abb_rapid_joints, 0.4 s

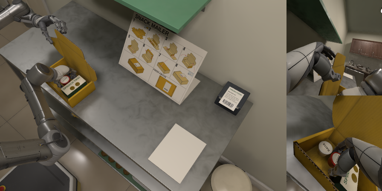R joints 31 11 -62 91 0 -75 63, 579 55 869, 1 0 -100, 98 19 1, 56, tips 13 14 134, 25 86 136, 6 87 135, -11 87 131. L joints 37 29 -11 63 131 -76 -36, 661 130 1085, -36 -89 -27, -66 44 -61, 62, tips 12 -12 134, 25 -90 136, 6 -90 136, -11 -90 131. Torso joints 874. Base. Camera 277 -711 1872, 41 33 -85, 62 -78 0
T_ROB_R: MoveAbsJ [31.4,11.0,-62.0,90.6,-0.3,-74.7,62.5], vmax, fine, tool0;
T_ROB_R: g_MoveTo 55.8;
T_ROB_R: Set_thumb [12.7,14.4,133.9];
T_ROB_R: Set_index [24.8,86.2,135.5];
T_ROB_R: Set_middle [6.4,86.6,135.3];
T_ROB_R: Set_ring [-11.3,87.1,131.4];
T_ROB_L: MoveAbsJ [37.0,28.7,-10.9,62.6,130.6,-76.4,-36.5], vmax, fine, tool0;
T_ROB_L: g_MoveTo 61.7;
T_ROB_L: Set_thumb [12.2,-12.2,134.4];
T_ROB_L: Set_index [24.9,-90.2,135.9];
T_ROB_L: Set_middle [6.3,-89.9,135.5];
T_ROB_L: Set_ring [-11.5,-90.4,131.4];
Set_torso [874.1];
Set_base [0.0,0.0,0.0];

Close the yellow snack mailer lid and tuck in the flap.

T_ROB_R: MoveAbsJ [31.2,10.8,-62.1,89.7,-0.3,-74.2,62.7], vmax, fine, tool0;
T_ROB_R: g_MoveTo 55.2;
T_ROB_R: Set_thumb [13.7,17.4,134.9];
T_ROB_R: Set_index [24.8,89.0,135.6];
T_ROB_R: Set_middle [6.5,88.2,136.0];
T_ROB_R: Set_ring [-11.3,87.3,131.5];
T_ROB_L: MoveAbsJ [38.1,24.8,-7.8,60.6,128.4,-80.0,-50.5], vmax, fine, tool0;
T_ROB_L: g_MoveTo 61.4;
T_ROB_L: Set_thumb [12.0,-12.1,134.4];
T_ROB_L: Set_index [24.9,-90.5,135.9];
T_ROB_L: Set_middle [6.3,-89.7,135.5];
T_ROB_L: Set_ring [-11.5,-90.2,131.4];
